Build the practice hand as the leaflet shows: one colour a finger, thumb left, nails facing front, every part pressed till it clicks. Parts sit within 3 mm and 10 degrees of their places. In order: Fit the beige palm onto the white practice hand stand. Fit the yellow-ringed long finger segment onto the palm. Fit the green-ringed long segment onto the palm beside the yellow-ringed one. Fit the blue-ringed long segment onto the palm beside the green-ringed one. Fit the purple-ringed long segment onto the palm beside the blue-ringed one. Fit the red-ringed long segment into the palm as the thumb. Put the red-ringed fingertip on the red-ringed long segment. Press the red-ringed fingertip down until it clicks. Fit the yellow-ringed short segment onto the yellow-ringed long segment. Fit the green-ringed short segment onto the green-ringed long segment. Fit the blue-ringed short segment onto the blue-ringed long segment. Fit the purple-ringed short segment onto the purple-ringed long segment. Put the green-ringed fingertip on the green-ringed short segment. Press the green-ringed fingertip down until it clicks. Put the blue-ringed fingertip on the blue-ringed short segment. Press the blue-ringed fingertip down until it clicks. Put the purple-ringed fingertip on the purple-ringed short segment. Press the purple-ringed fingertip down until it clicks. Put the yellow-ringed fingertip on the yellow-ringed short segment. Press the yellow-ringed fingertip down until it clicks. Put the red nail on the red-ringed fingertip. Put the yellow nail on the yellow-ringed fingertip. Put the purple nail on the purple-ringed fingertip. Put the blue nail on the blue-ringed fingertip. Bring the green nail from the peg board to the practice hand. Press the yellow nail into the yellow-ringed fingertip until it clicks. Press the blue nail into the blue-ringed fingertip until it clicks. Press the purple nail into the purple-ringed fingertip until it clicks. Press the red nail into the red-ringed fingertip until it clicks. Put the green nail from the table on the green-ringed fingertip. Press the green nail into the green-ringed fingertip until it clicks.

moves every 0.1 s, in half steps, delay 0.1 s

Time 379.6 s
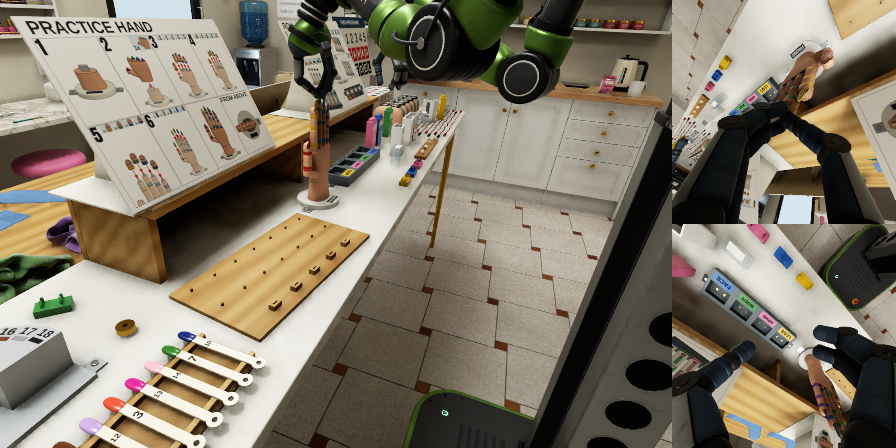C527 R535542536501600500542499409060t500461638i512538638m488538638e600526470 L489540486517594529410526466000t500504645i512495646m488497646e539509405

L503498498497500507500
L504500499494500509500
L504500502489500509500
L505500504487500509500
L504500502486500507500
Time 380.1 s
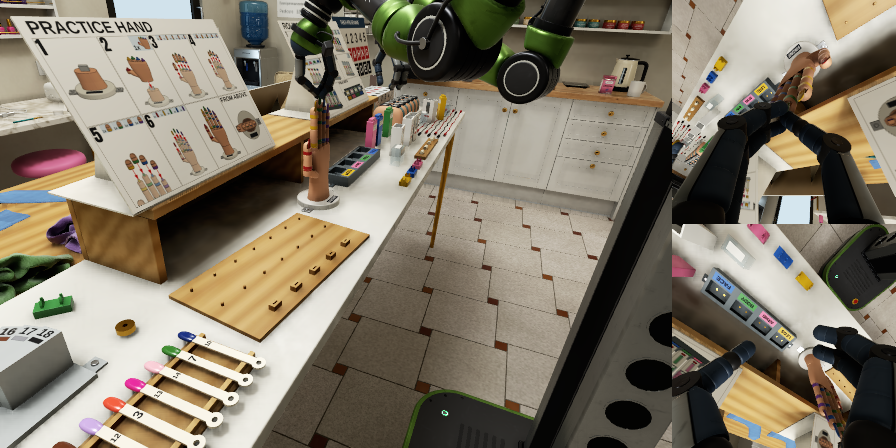C527 R535542536501600500542499409060t500461638i512538638m488538638e600526470 L489540486512596524408520465000t500504645i512495646m488497646e540508407

hold
hold
hold
hold
hold
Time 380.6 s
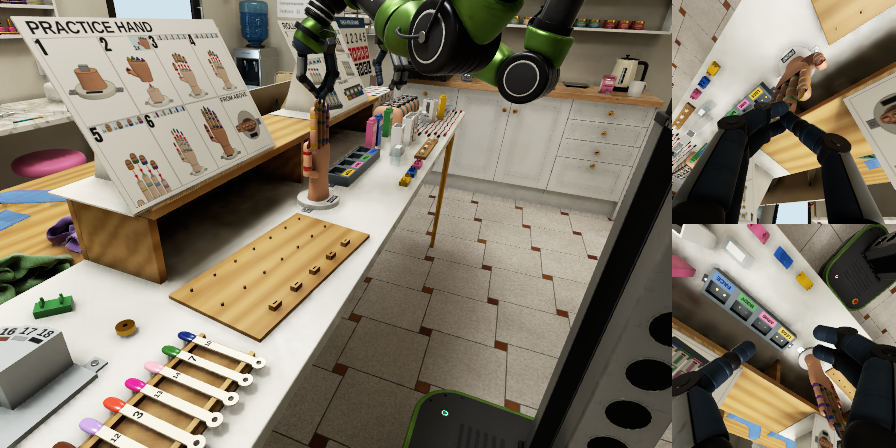C527 R535542536501600500542499409060t500461638i512538638m488538638e600526469 L490541486509598519408516464000t500504645i512495646m488497646e541507409

hold
hold
hold
L502500499
hold
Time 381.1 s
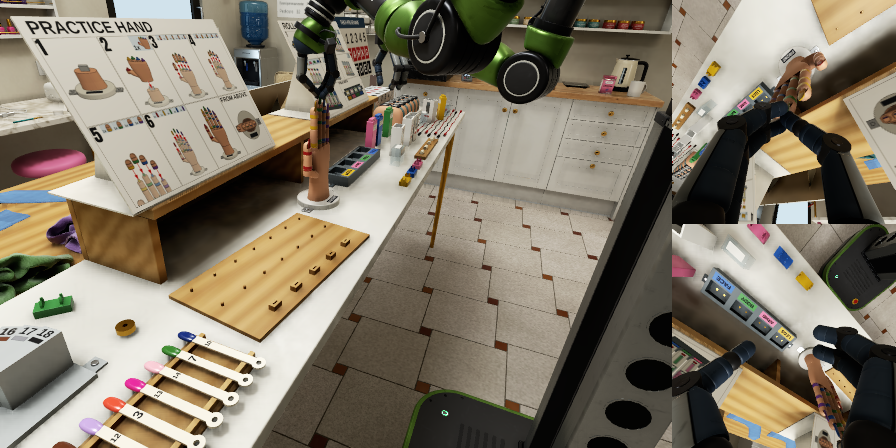C527 R535542536501600500542499409060t500461638i512538638m488538638e600526469 L490541486509598519408516464000t500504645i512495646m488497646e541507409

hold
hold
hold
Lt500495498i500506497m500504498
Lt500498499i500502499m500501499
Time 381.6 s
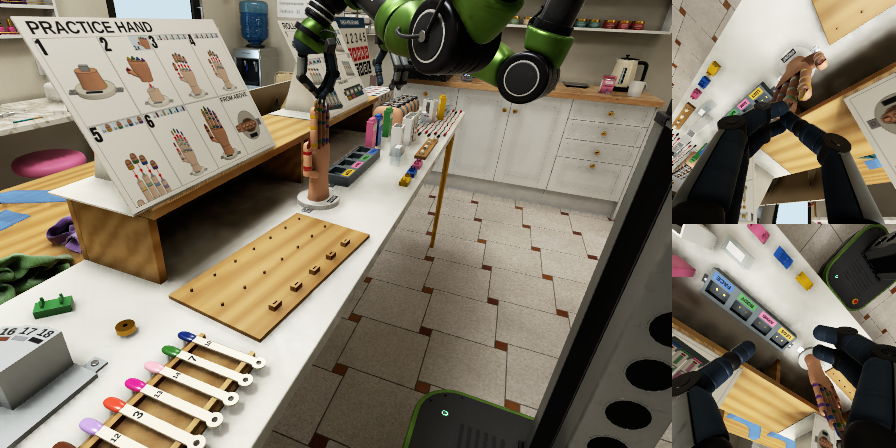C527 R535542536501600500542499409060t500461638i512538638m488538638e600526469 L490541487509598519408516464000t500504645i512495646m488497646e541507409

Lt500501500i500499500m500499500
Lt500502500i500498500m500498500
Lt500503500i500497500m500497500
Lt500505500i500496500m500496500
Lt500507500i500495500m500495500
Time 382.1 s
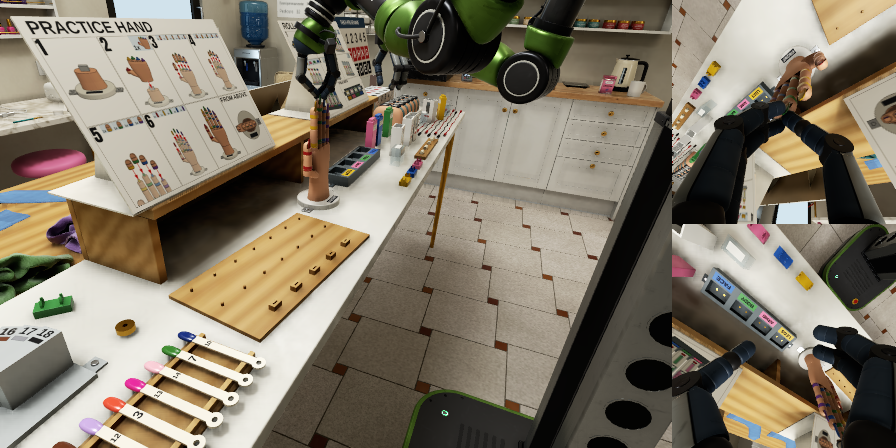C527 R535542536501600500542499409060t500461638i512538638m488538638e600526470 L490541487510598519408516464000t500508645i512492647m488493646e541507409

Lt500505500
Li500498500
Lm500498501
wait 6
L501486497t500509500i500491500m500491500
L501474497499504503500t500517500i500483500m500483500
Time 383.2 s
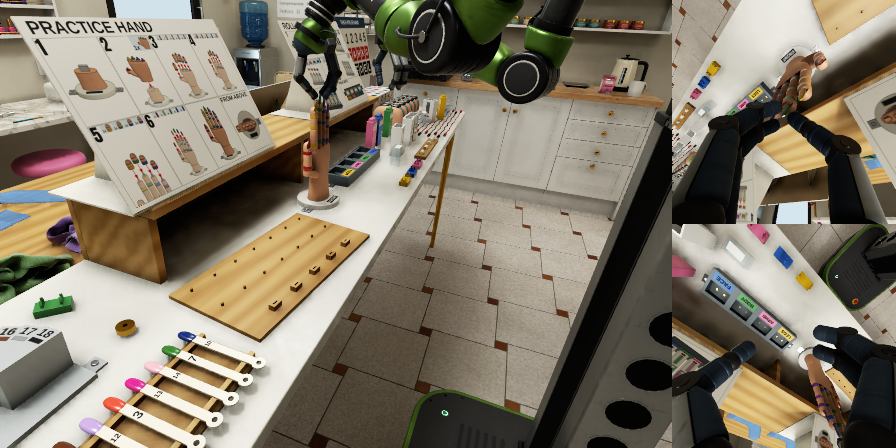C527 R535542536501600500542499409060t500461638i512538638m488538638e600526469 L490541487510598519408516464011t500515645i512487647m488487647e540507409

L501470494496522508500t500517500i500483500m500483500
L502480492492542513500
L501490487489566517500
L499498484486580519500
L499502484485582517500
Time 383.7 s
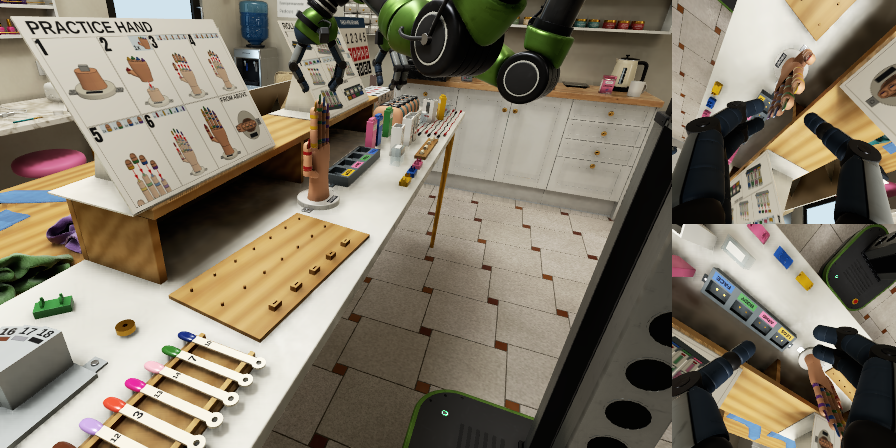C527 R535542536501600500542499409060t500461638i512538638m488538638e600526469 L490537485506599512401508491044t500531645i512470647m488470647e542508408

L497502485484576515500
L498502489488558511500
L499500491493542507500
L501498494496522505500
L501498494
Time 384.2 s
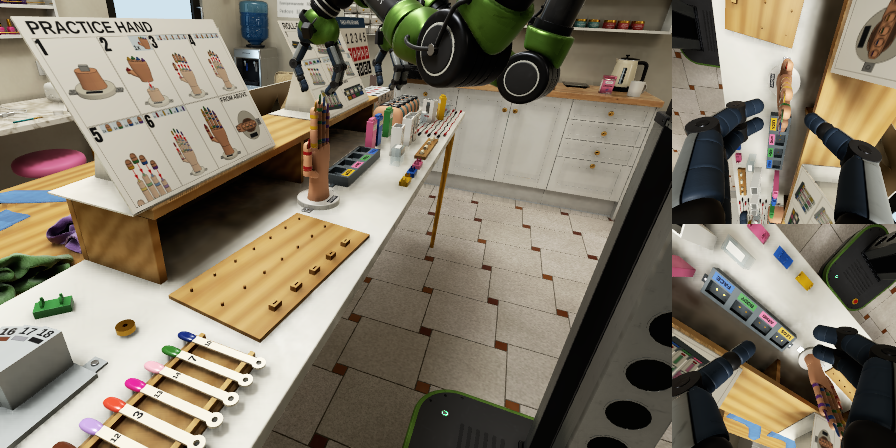C527 R535542536501600500542499409060t500461638i512538638m488538638e600526470 L489537483500600501407500537045t500532645i512470647m488470647e543511405

L501498497500502500500
hold
L501500497
hold
hold
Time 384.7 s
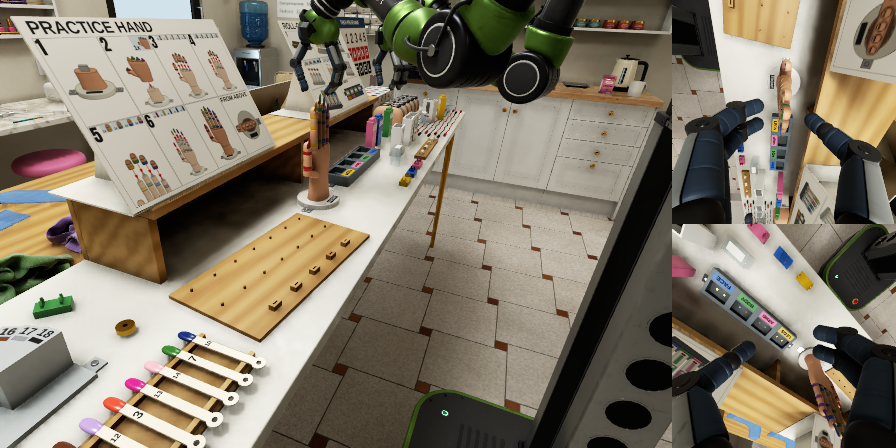C527 R535542536501600500542499409060t500461638i512538638m488538638e600526470 L489537483500600500408500539045t500532645i512470647m488470647e543511404

L502512496
L502528496
L504556495
L502574496
L502588496
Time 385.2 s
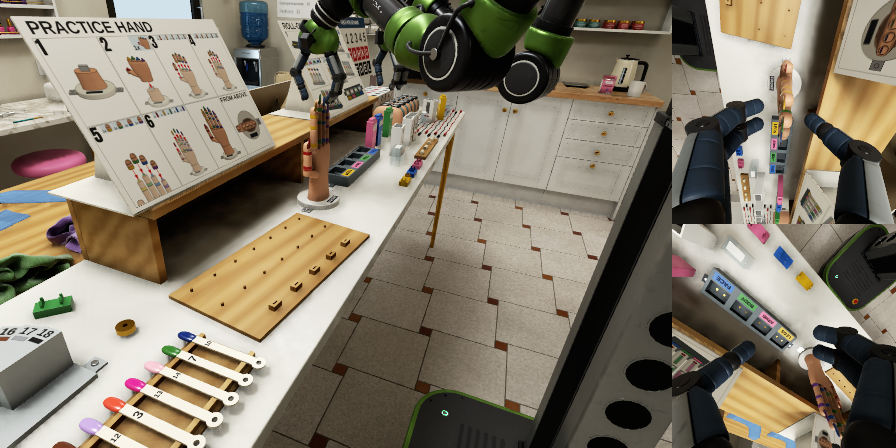C527 R535542536501600500542499409060t500461638i512538638m488538638e600526470 L489546483500600500408500539045t500532645i512470647m488470647e545513402

L502590496
L502576496
L502556499
L502538499
L501528497
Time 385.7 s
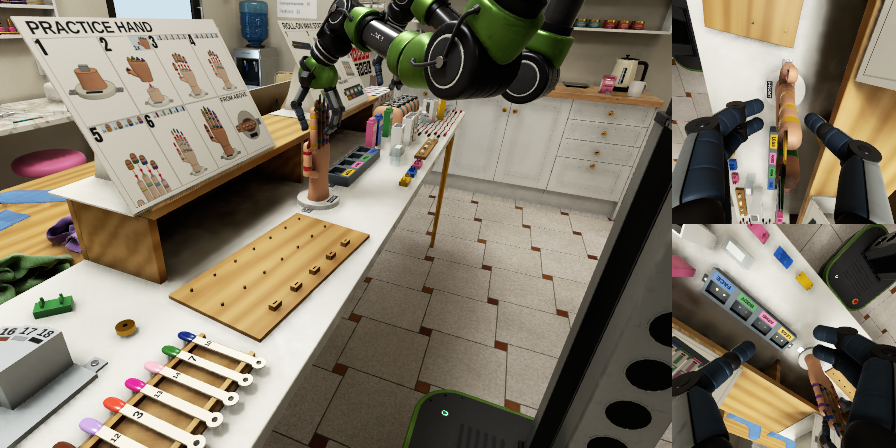C527 R535542536501600500542499409060t500461638i512538638m488538638e600526470 L489561483500600500408500539045t500532645i512470647m488470647e546514400

L502520496
L502514496
L502510496
L502508496
L501510494
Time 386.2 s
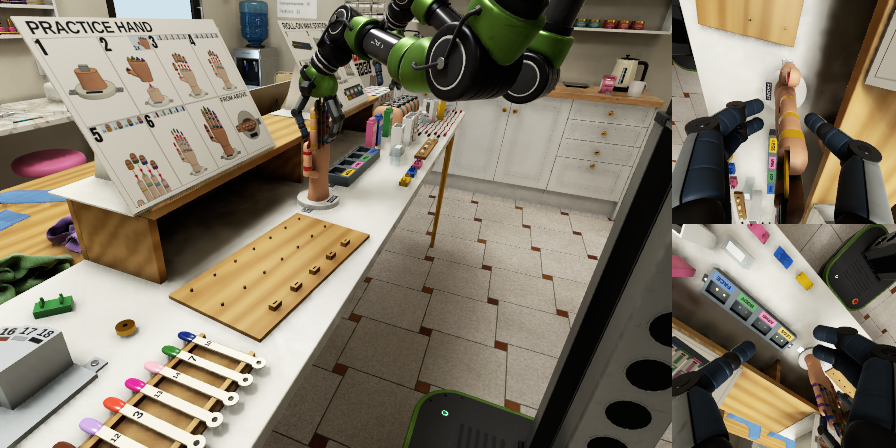C527 R535542536501600500542499409060t500461638i512538638m488538638e600526470 L489564483500600501408500539045t500532645i512470647m488470647e546515399

L501512494
L501516494
hold
L502516496
hold
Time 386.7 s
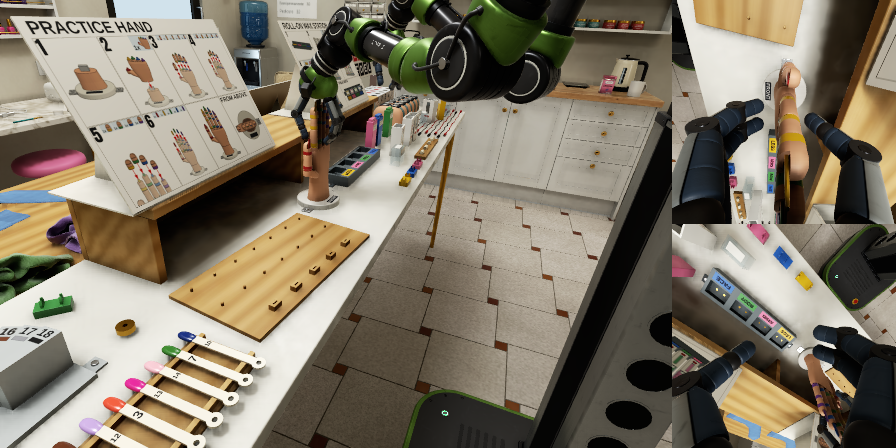C527 R535542535501600500542499409060t500461638i512538638m488538638e600526470 L489565483500600502408499539045t500532645i512470647m488470647e546515399

hold
L503514493
hold
hold
L502508496
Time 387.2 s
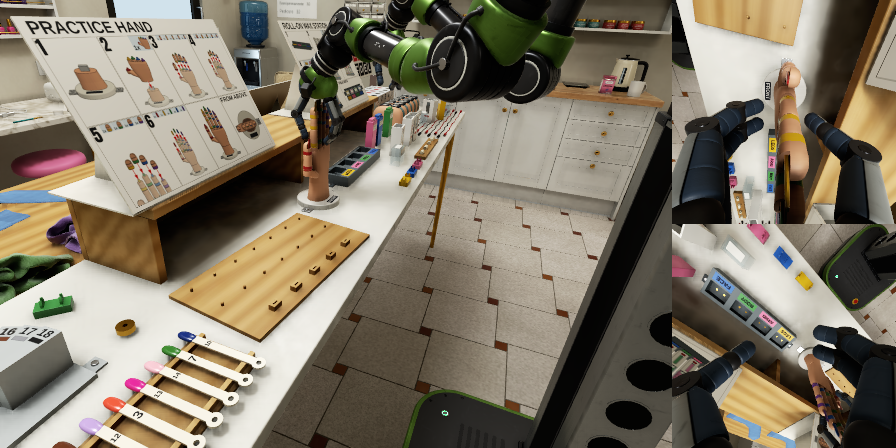C527 R535542535501600500542499409060t500461638i512538638m488538638e600526470 L489565483500600502408499539045t500532645i512470647m488470647e546515399

L502502496
L501494497
L499486496
L497476488
L492468474
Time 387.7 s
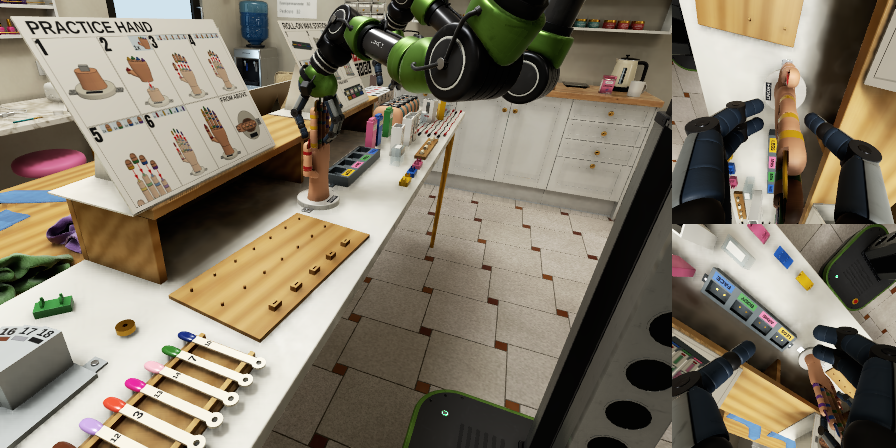C527 R535543536501600500542499409060t500461638i512538638m488538638e600526470 L489563483500600500408500539045t500532645i512470647m488470647e546515399

L481464443
L471462413t500504500i500496500m500495500
L472454389t500507500i500492500m500492500
L484446381t500507500
L500436380
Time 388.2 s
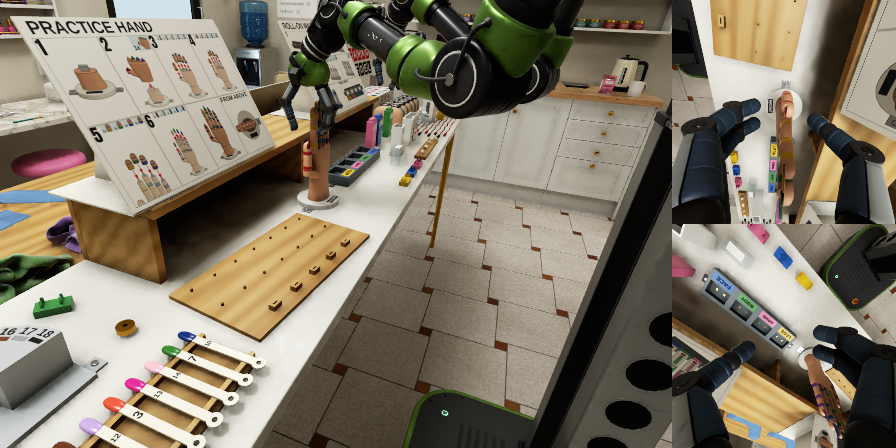C527 R535542536501600500542499409060t500461638i512538638m488538638e600526470 L484554465500600501408499539057t500537645i512464647m488464647e547520388

L514430383
L521428390
L522434399
L517448421
L513464443
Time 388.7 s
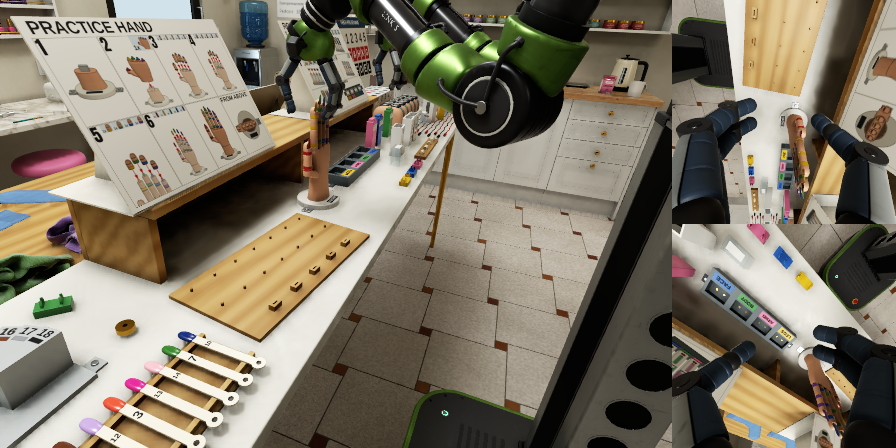C527 R535542536501600500542499409060t500461638i512538638m488538638e600526470 L487540442500600501408499539060t500539645i512462647m488462647e553525376

L506480470
hold
hold
hold
hold
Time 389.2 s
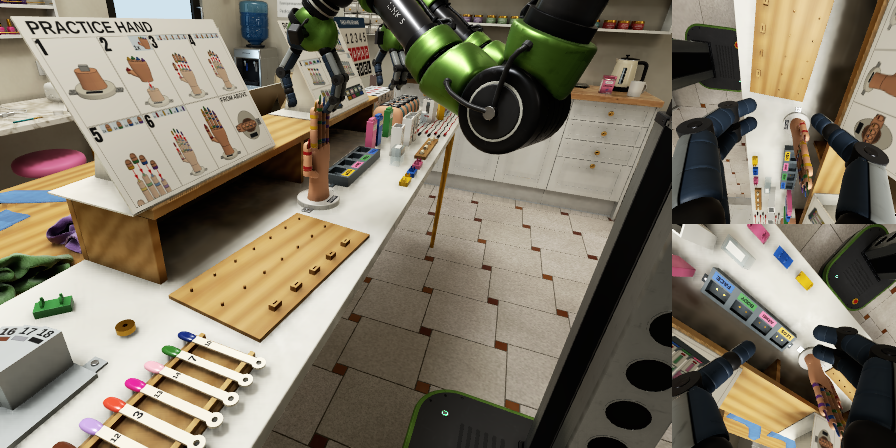C527 R535542536501600500542499409060t500461638i512538638m488538638e600526470 L488537438500600500408500539060t500539645i512462647m488462647e553525375

hold
hold
hold
hold
hold
